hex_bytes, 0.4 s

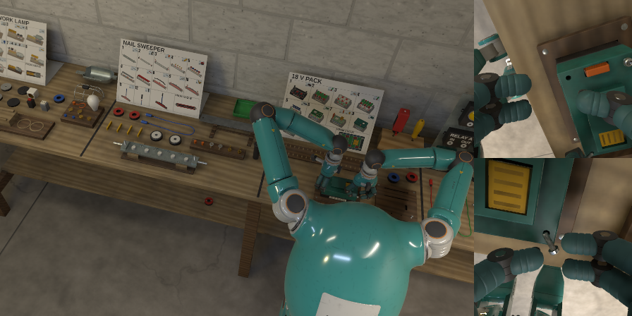R 574 1413 1024, 1 100 1, 100 -1 3, 13, tips 0 -16 129, 12 14 130, -12 14 130. L 434 1377 1054, 0 100 0, 56 0 83, 33, tips 0 26 129, 12 -24 131, -12 -24 131. Base. Camera 1485, 5 76 65, 100 -6 0

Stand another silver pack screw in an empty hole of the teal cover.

7CB7FC8007FD7FE98BE51800800800800800800800800800800800800800800800BB7800800800800800800800800800800800800
